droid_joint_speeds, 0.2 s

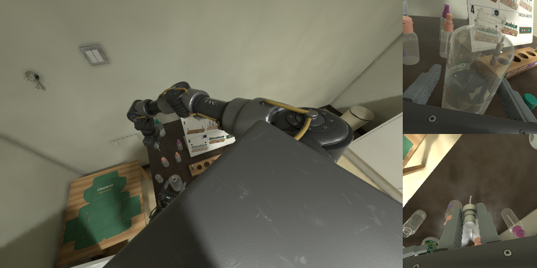R joints 72 6 -106 47 -65 -1 -81, 599 -148 152, 0 0 -100, 56 -83 0, 21. L joints 13 9 -80 63 14 16 -158, 365 -108 64, 46 -86 -22, -88 -47 0, 82. Torso joints 928. Base. Head -44 54. Camera 103 -51 864, 42 -41 -81, -70 -72 0

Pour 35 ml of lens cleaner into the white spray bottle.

[0.01, 0.01, 0.00, 0.05, -0.01, -0.02, 0.00, 0.89, 0.00, 0.00, 0.00, -0.01, 0.00, 0.01, 0.00, 0.25, 0.000, 0.000, 0.000, 0.00, 0.00, 0.00]
